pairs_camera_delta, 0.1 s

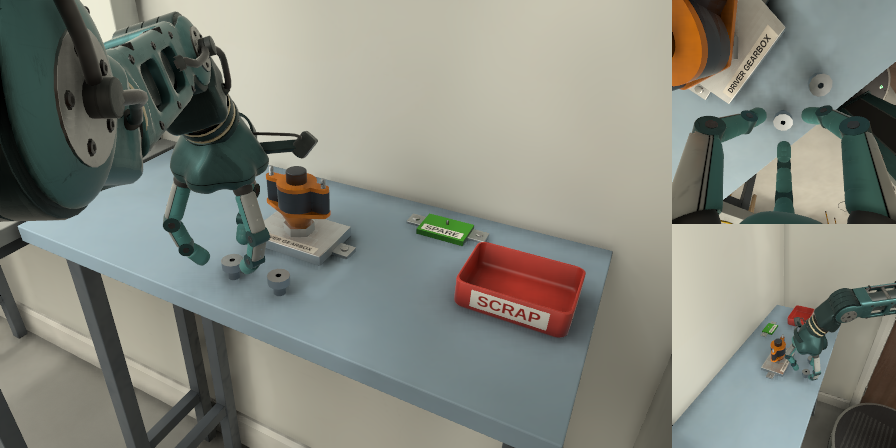R -121 28 634, 1 86 52, -30 50 -81, 48, tips 0 -33 152, 28 16 153, -28 16 153. Base. Camera 393, -1 -85 -52

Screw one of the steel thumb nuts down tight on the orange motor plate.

position x=+0 y=+12 z=+8 rotation rx=+0.2 ry=+0.0 rz=+0.0 grip=-8 thumb thumb_x=+0 thumb_y=+2 thumb_z=+0 index index_x=-4 index_y=-2 index_z=-1 middle middle_x=+4 middle_y=-2 middle_z=-1 | base forward=+0 left=+0 turn_left=+0.0
